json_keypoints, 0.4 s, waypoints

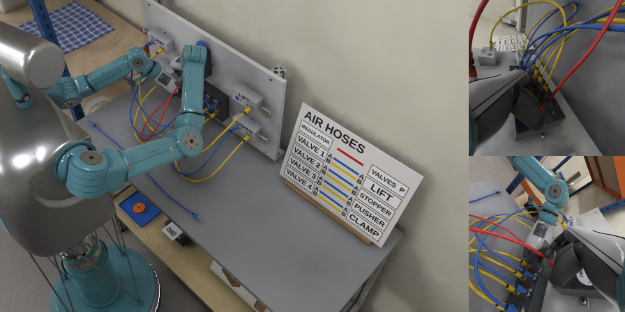R 578 4 258, 24 0 -97, 9 100 2, 0, tips 17 36 107, 19 53 109, 7 46 62. L 612 92 127, 57 10 -82, -6 99 8, 0, tips 18 -37 106, 20 -53 108, 7 -45 63. Base. Camera -199 -973 1337, 46 44 -77, 69 -72 0
{"right": {"points": [548.7, 3.9, 374.6, 576.7, -6.0, 257.9, 578.6, 14.0, 258.4], "thumb": [17.5, 36.3, 106.9], "index": [18.9, 53.3, 108.6], "middle": [6.7, 45.6, 62.3]}, "left": {"points": [544.0, 79.6, 225.4, 611.5, 101.8, 128.2, 612.7, 81.9, 126.6], "thumb": [18.4, -36.7, 105.6], "index": [20.0, -53.2, 107.6], "middle": [6.6, -44.8, 62.8]}, "base": [0.0, 0.0, 0.000]}

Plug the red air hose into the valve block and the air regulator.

{"right": {"points": [550.2, 4.0, 374.0, 578.0, -5.8, 257.2, 579.9, 14.1, 257.7], "thumb": [18.5, 42.4, 103.9], "index": [20.0, 47.4, 105.5], "middle": [6.7, 45.6, 62.2]}, "left": {"points": [540.0, 79.7, 226.3, 608.2, 102.1, 129.6, 609.5, 82.2, 128.0], "thumb": [18.8, -47.5, 100.8], "index": [21.3, -43.1, 101.7], "middle": [6.6, -44.9, 62.8]}, "base": [0.1, -0.1, 0.000]}
